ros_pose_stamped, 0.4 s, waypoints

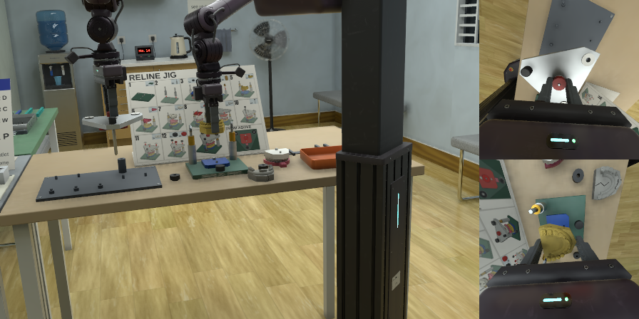R 373 3 127, -1 -1 -100, -79 61 0, 67. L 511 234 197, 0 0 -100, 92 -39 0, 26. Base. Camera -602 1088 413, 61 -75 -26, -78 -62 -5
right_pose: {position: {x: 0.3728, y: 0.0026, z: 0.1274}, orientation: {x: 0.441, y: -0.897, z: 0.001, w: 0.004}}
right_gripper: {position: 0.0665}
left_pose: {position: {x: 0.5113, y: 0.2344, z: 0.1969}, orientation: {x: 0.834, y: 0.552, z: 0.000, w: 0.002}}
left_gripper: {position: 0.0257}
base: {forward: 0.0000, left: 0.0000, turn_left: 0.000}

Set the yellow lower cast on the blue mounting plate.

right_pose: {position: {x: 0.3727, y: 0.0014, z: 0.0818}, orientation: {x: 0.442, y: -0.897, z: 0.002, w: 0.002}}
right_gripper: {position: 0.0581}
left_pose: {position: {x: 0.5112, y: 0.2349, z: 0.1985}, orientation: {x: 0.838, y: 0.546, z: -0.002, w: -0.001}}
left_gripper: {position: 0.0003}
base: {forward: 0.0004, left: -0.0003, turn_left: 0.000}
